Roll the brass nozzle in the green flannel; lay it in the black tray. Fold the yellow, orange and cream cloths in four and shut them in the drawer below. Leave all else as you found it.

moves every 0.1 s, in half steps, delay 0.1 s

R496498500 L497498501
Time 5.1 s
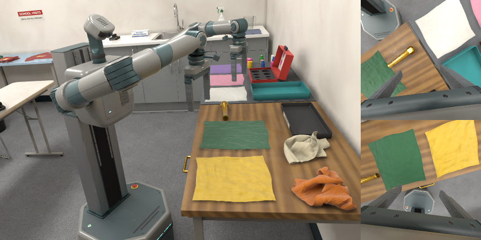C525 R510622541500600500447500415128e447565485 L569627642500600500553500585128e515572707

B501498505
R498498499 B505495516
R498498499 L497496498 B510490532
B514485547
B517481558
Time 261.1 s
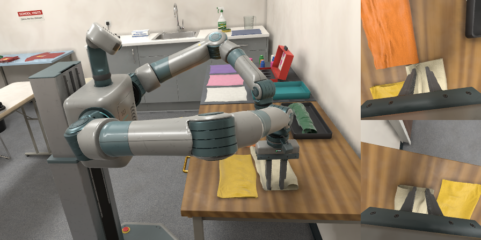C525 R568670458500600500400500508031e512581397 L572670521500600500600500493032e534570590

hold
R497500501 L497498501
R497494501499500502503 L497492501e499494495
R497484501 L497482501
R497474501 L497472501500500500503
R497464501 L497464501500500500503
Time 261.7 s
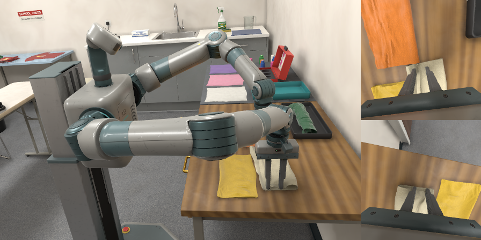C525 R568670458499600500400499508031e512581398 L572670521500600500600500493032e534569590

R497460501501500498504e499478506 L497460501
R499454502 L497454501
R499448502 L497448501
R497438501 L497438501
R497430501500500500503 L498432499500500500503e487470499
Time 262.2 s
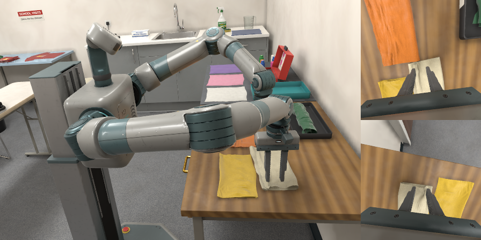C525 R568659459500600500400500508035e510574397 L572659521500600500600500493035e531563592

R498428499 L498430499e486468496
R497432501 L498432499
R497446501 L497446501
R497460501 L499460502
L499478502
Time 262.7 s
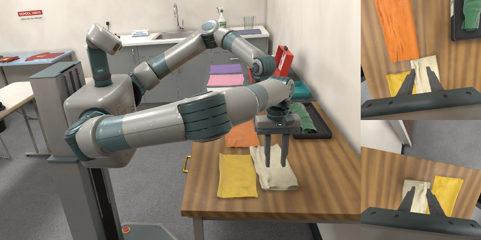C525 R568645459500600500400500508038e508568398 L572645521500600500600500493038e528557592

R500490500
hold
hold
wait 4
L496500502
hold
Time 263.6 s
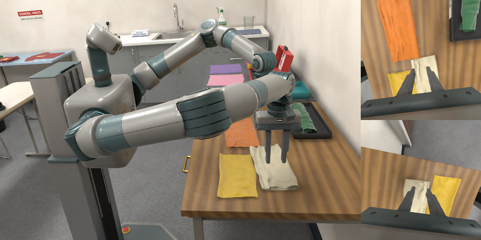C525 R568644459500600500400500508038e508568398 L572643521500600500600500492038e528557592

hold
hold
B499500500
B493502500
B482506500
B469510499
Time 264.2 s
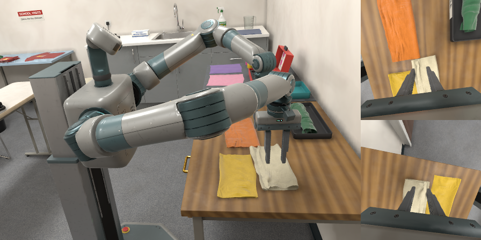C525 R567644459500600500400500508038e507568398 L571644522500600500600500493038e527557593

L491492504 B458514499
B450517500
B444519500
B442519499
B444518499
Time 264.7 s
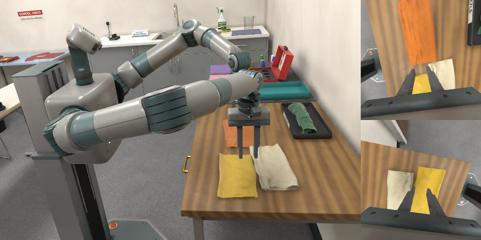C525 R541643471500600500400500508038e478567412 L545643534500600500600500492038e499556606

R498500499 B448517500
B454515500
B463512499
B474508499
B487504500
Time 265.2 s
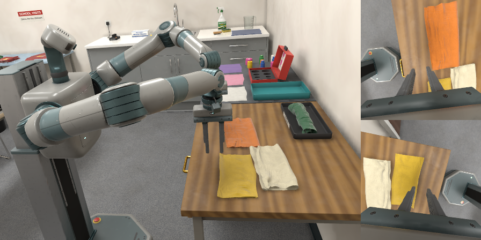C525 R518643482500600500400500508038e459568421 L522643545500600500600500492038e480557615

hold
hold
hold
hold
hold
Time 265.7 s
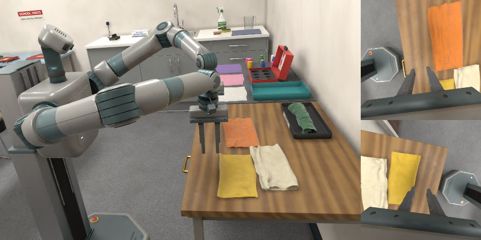C525 R516644482500600500400500508038e456568422 L520644545500600500600501492038e476557616

hold
hold
hold
hold
hold
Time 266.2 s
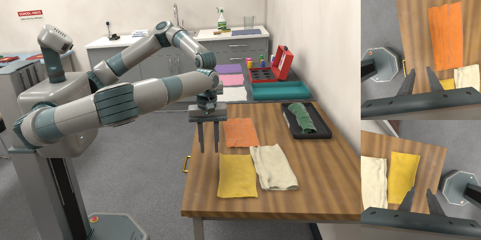C525 R516644483500600500400500508038e455568422 L520644546500600500600500492038e476557616

hold
R492500507
R483502513499500497500
R471502525499500495500
R461504535500502493500
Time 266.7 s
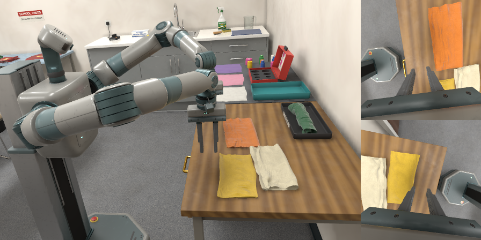C525 R514644484501600500400501508038e455567422 L520644546500600500600500492038e476557616

R449506547501502491500
R440510555499502490497
R436512562499502490500
R434512566499502490500
R437514568500502488500e509478533
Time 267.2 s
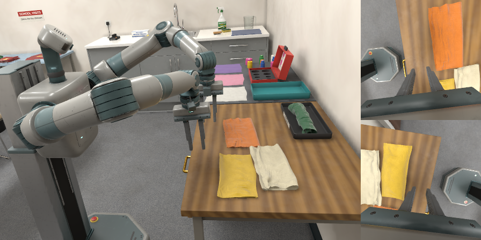C525 R502646495508600499401509510035e455563424 L520644546500600500600500492038e476557616

R441516565500502488500
R449516563499502490500
R457518558499500490497
R469522554500500493500
R477528551500500493500
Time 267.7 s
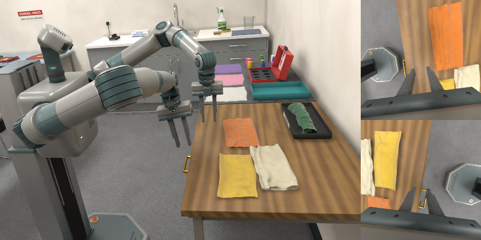C525 R490650509517598498402517511032e457559434 L520644546500600500600500492038e476557616

R481536552500502493500
R484544555501502491500
R484552555501500491500
R485558554501500491500e530524568
R488560553500500493500e530528568
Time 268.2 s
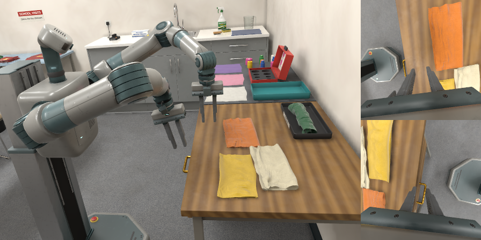C525 R487659520523597497403523511032e462561444 L520644546500600500600500492038e476557616

R489560551500502493500
R490558550500502493500
R490556545500500493500
R494548538500500493500
R494542531500500496497
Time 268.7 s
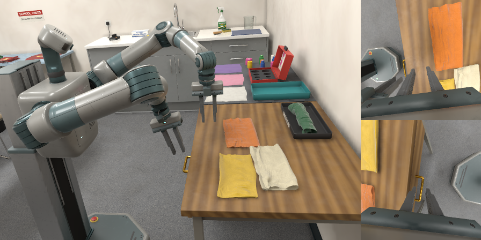C525 R484674533528596496405529512032e469570462 L520644546500600500600500492038e476557616

R494530522500500496500
R495522516
hold
hold
hold
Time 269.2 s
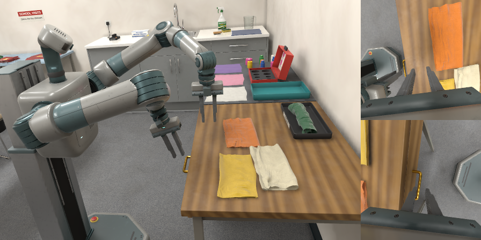C525 R484680537530595496406531512029e471573466 L520644546500600500600500492038e476557616

R501502498501500503500
R505506499501500505500
R512512500503500511500
R515518497503500515500
R520522498503500518500
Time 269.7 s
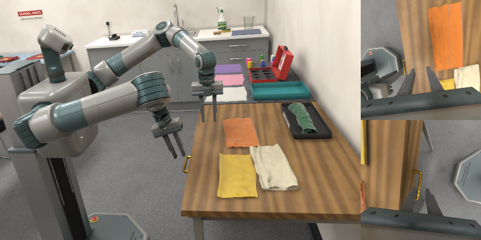C525 R485681537526596497404526512029e471576464 L520644546500600500600500492038e476557616

R518526497503500518500
R515528497504500516500
R513528498503500515500e506530494
R507532500502500513500e506534497
R503536499501500510500e506534501
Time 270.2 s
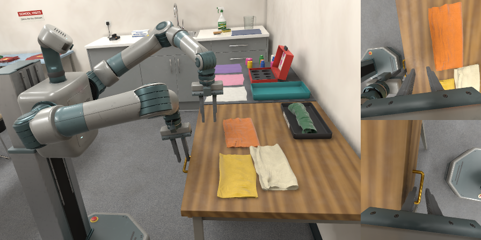C525 R489688537512599498402513513029e473584462 L520644546500600500600500492038e476557616

R499542497
R499542497501500505500
R498536499
R498526499501500503500
R498514499
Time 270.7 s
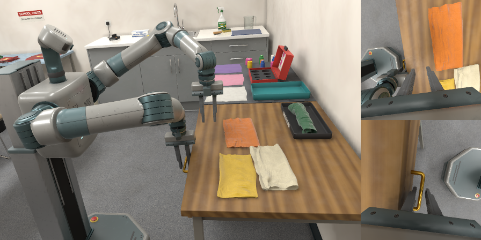C525 R490696536507600499401507513029e474590462 L520644546500600500600500492038e476557616

hold
hold
R498498499500500500470
hold
hold
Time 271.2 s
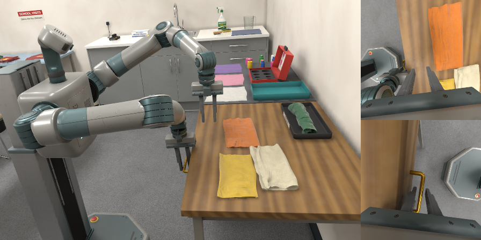C525 R490698536507600499401507513012e474592463 L520644546500600500600500492038e476557616

hold
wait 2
R496498500
R493498500
R490498501
R485498503
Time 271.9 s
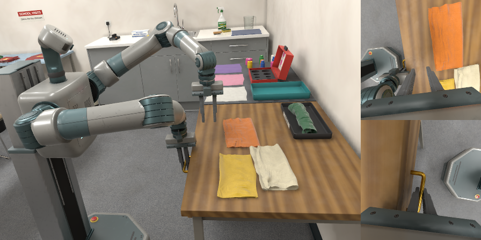C525 R490698536507600499401507511012e474591463 L520644546500600500600500492038e476557616

R480498502
R473498503
R465498505
R458498505
R448498506
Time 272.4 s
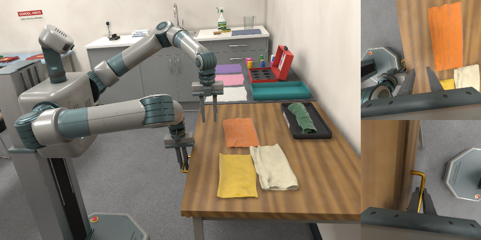C525 R488698537508600499401508512012e474591463 L520644546500600500600500492038e476557617

R440498507
R432498509
R427498510
R421498512
R420498511e502496517
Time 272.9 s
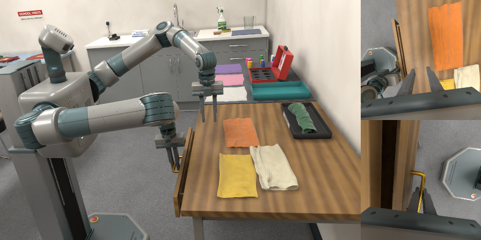C525 R477698538508600499401508512012e474590464 L520644546500600500600500492038e476557617

R417498512
R419498513
R421498512
R427498510
R434498510
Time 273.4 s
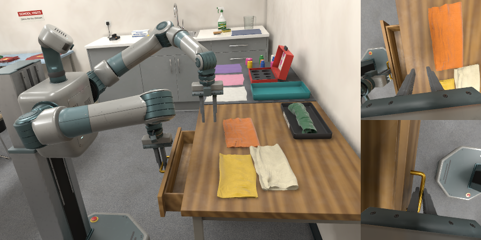C525 R462698540508600499401508512012e474589469 L520644546500600500600500492038e476556617

R441498510
R452498507
R462498506
hold
hold
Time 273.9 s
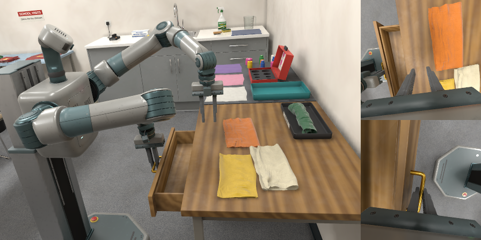C525 R454698541508600499401508512012e474590472 L520644546500600500600500492038e476556617

hold
R482498503
R476498505
R471498506e500500512
R466498506
R461498507
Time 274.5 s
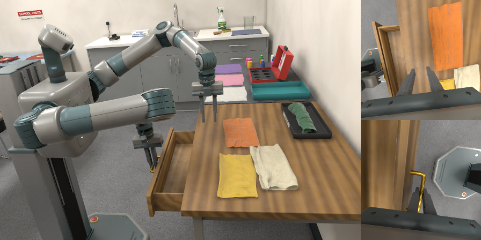C525 R452698541508600499401508512012e474589474 L520644546500600500600500492038e476556616

R457498507
R456498509
R456498509
R457498507
R459498506
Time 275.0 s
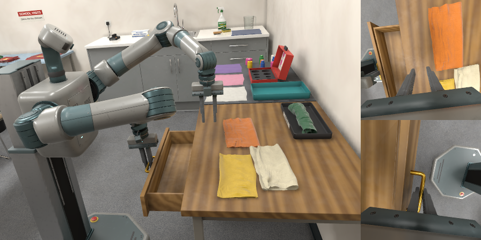C525 R446698542508600499401508512012e474590477 L520644546500600500600500492038e476556616

R466498506
R471498506
hold
hold
hold
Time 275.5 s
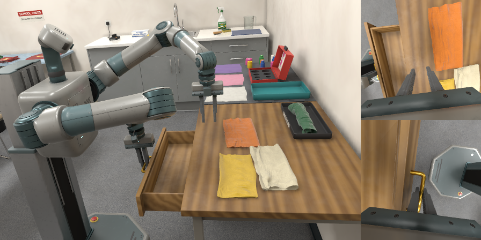C525 R443698542508600499401508512012e474591479 L520644546500600500600500492038e476556616

R481498505
R476498505
R469498505
R464498507
R461498507
R461498507
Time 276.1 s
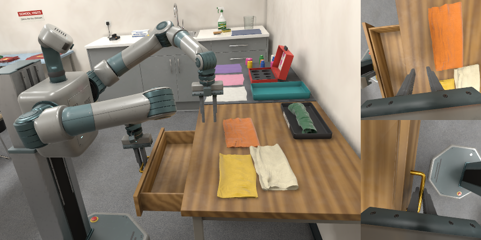C525 R440698542508600499401508512012e474592481 L520644546500600500600500492038e476556617

R464498507e500504512
R469498505e499504509
Re500504504
hold
hold
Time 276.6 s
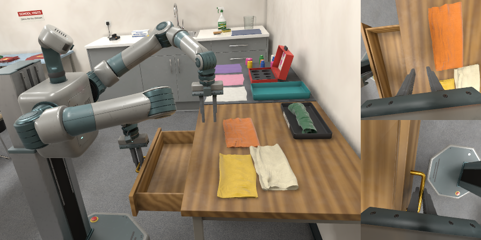C525 R437698543508600499401508512012e474592483 L520644546500600500600500492038e476557617

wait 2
R482498503
R476498505
R471498506
R466498506
R464498507
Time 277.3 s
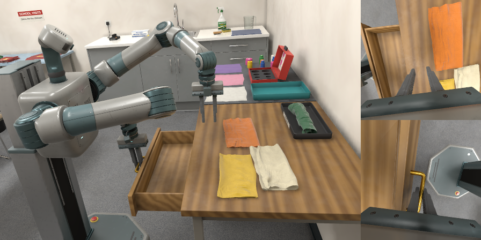C525 R435698543508600499401508512012e474592484 L520644546500600500600500492038e476557617

R464498507
R468498507
R471498506
hold
hold
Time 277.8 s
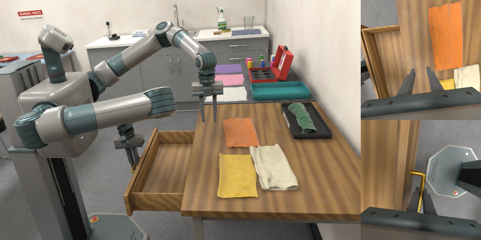C525 R431698544508600499401508512012e474594487 L520644546500600500600500492038e476557616

hold
hold
R492498502
R497498501502502501510
hold
R500498500502502501505
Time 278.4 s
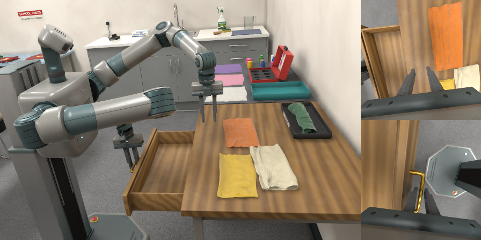C525 R430698544507600499401507512022e474594487 L520644546500600500600500492038e476557617

hold
R501498498
R499490497
R498480499e499478495
R498464499 L498498496500502500500
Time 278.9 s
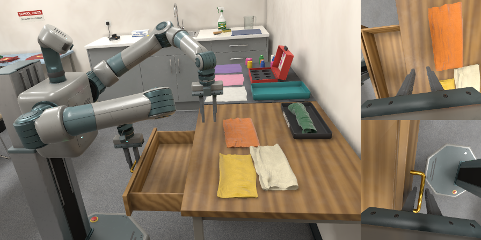C525 R430697544507600499401507512027e474593486 L520644546500600500600500492038e476557616

R498450499 L499498495500504500500
R501438498 L499500490500508500500
R501430498 L499500486500510500500
R498426499 L498500480500514500500
R498424499 L500500477500518500500
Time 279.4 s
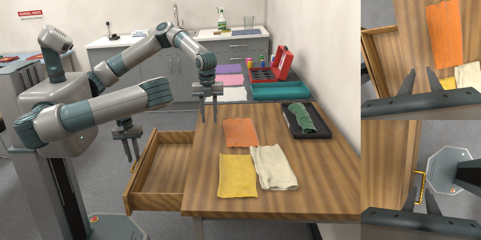C525 R431683544507600500401507512027e472582483 L520644544499600500599501486038e477558615

R498430499e487442483 L499502474499522502500
R502436497 L499502469499524502500
R505444491498492499500 L500502465499528502500
R512450484497482498503 L499502462497530501500
R521454473497474498500 L501504459497534501500
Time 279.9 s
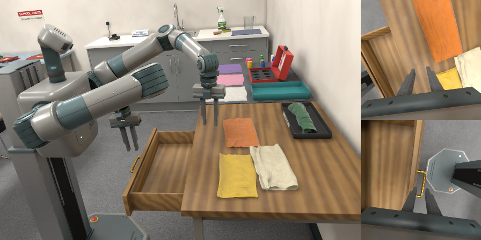C525 R432669543507600499401507508030e470570479 L520645537498600499594502466038e480561610

R532454461497470498500 L501504459497534501500e512516463
R541456450497468498500 L501504454500538500500
R549456440497468498503 L500504452499538502500
R554460435497468498500 L499504451499540502500
R557462434497466498500 L500504452497540501500
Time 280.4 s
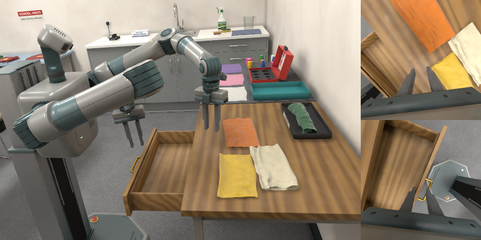C525 R440661533509600499401509486033e468565465 L521646528497600499582502443038e482563603

R560466433495466497500 L500504452497542501500
R559470435495466497500e475498404 L501504450497542501500e510522450
R558476441495466497500e473502415 L501504450499542502500e509522445
R554482448495466497503e476506426 L500506452499542502500e509522445
R551486453495464497500 L500506452499542502500
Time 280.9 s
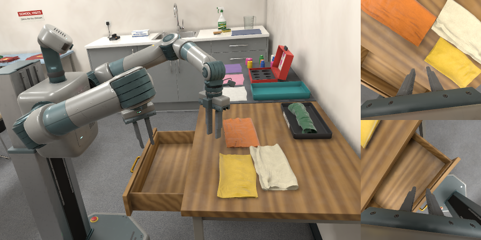C525 R455654518511599498410509458034e462564439 L522648516494600499557502418038e485569591

R549490459495462497500 L502504453497542501500
R551492460494462499500 L501504454497540501500
R553494461494460499500 L501504454497540501500
R554494462494460499500 L500504456499538502500
R554494462493460496500 L501504459499536502500
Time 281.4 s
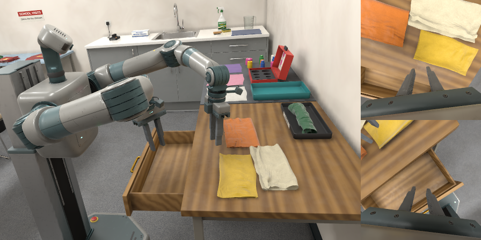C525 R468652509513599498427508432036e459568428 L523649505493600500528502404038e486574579

R556494463493460496500e487512467 L500504461497534501500e496518447
R553494464492460498500e487510467 L501504463497532501500
R552494466494460499500e488512472 L501502466497530501500
R550494469494460499503 L499502469499528502500
R547496472494460499500 L500502472500526500500
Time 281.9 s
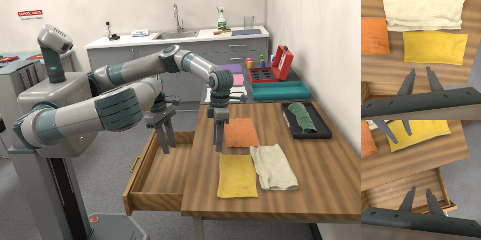C525 R480651501515599498452505413039e456571420 L524650497491600500503501400038e485577569

R542496476492462498500 L500502477498522499500
R534496481493464496500 L499500481498518499500
R528496484495464497500 L499500486498514499500
R520496489495466497500 L499500490500510500500
R514496492496470500500 L499500495500508500500
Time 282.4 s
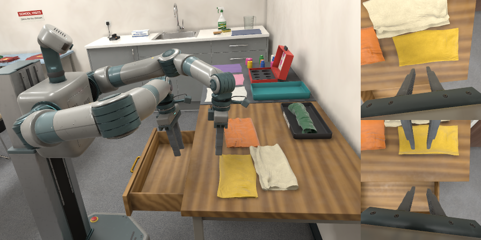C525 R488651496517599498479502402039e454573417 L524651492491600501489500401038e484580563

R505498499496480500500
R502498501
hold
hold
hold
hold
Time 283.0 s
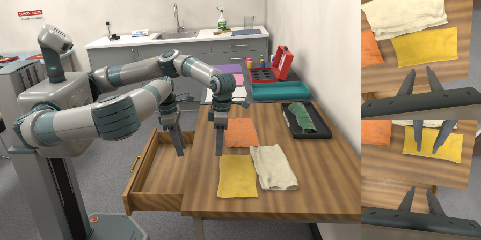C525 R489651496517599498487500401039e454574417 L524651492491600501487500401038e484580563

hold
R498498503
R499498506 L498496503
hold
hold
L498498503
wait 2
B503502500
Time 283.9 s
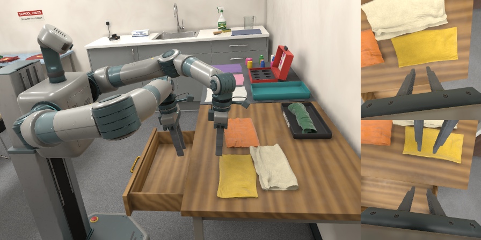C525 R489651496517599498487500401039e455574417 L524651492491600501487500401038e484580563

B511508500
B522517500
R504502505500500500500 B533525500
B541531500
B544533500
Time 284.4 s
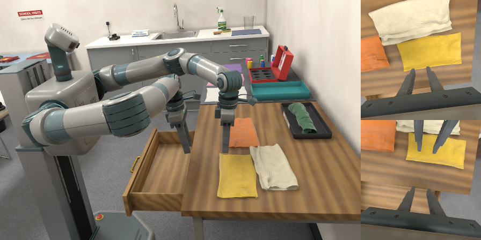C525 R501651503517598498487500401039e470574426 L536651499492600501487500401038e499580571

B543533500
B539530501
R493494500 B532524500
B522517500
B511508500
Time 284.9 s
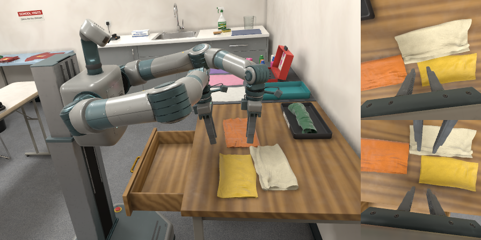C525 R525651517517599498487500401039e490574437 L560651512491600501487500401038e520580584

hold
hold
hold
hold
hold
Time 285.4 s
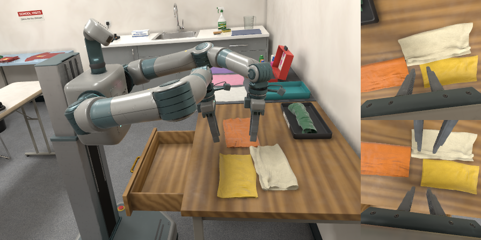C525 R525650517518598498487500401039e491574438 L560650512492600501487500401038e521580584

hold
hold
hold
hold
hold
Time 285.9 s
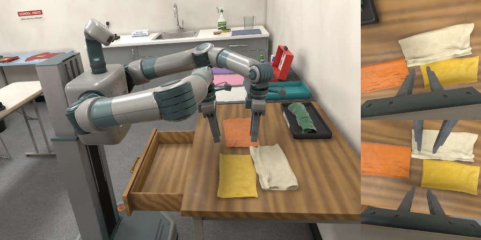C525 R526651517517598498487500401039e491574438 L561651513491600501487500401038e521580584

R502502501 L496502502
R504506500 L492506502
R509510496497500501500 L485510503497500501500
R515516495496500500497 L480516502
R519522495496500500500 L477522503496500500500
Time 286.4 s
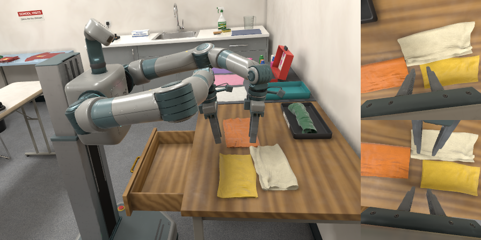C525 R528653516517599497487499401036e492575438 L559653513491600500487499401038e521581586

R519526495496500500500 L476526505496500500500
R520526493 L476528505495500501500
R517528494496500500500 L477530503495500501497
R515528495 L483530502
R511528497 L487528502
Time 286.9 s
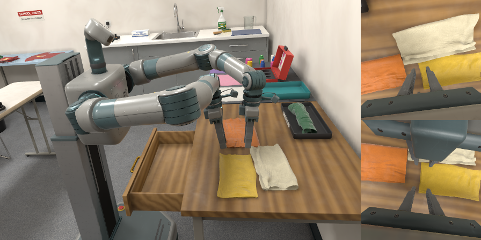C525 R532658515517598494487496401036e494578439 L555659513491600497487496401035e523583590

R505524499 L492524502e501510498
R500524500 L495524501e501512494
R497524501 L496524502
R496524502 L499524502
R499524502 L499524502
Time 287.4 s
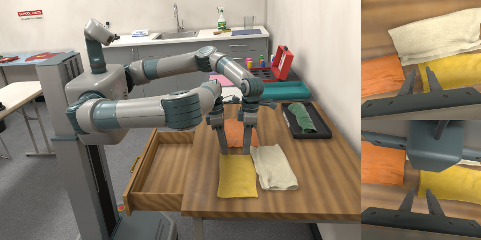C525 R533665514517598494487496401036e495583440 L554666513491600497487496401035e524586591

R499522502 L499520502
R499518502 L499518502
R498516503 L499516502
R498512503 L498514503
R499510502 L496510502
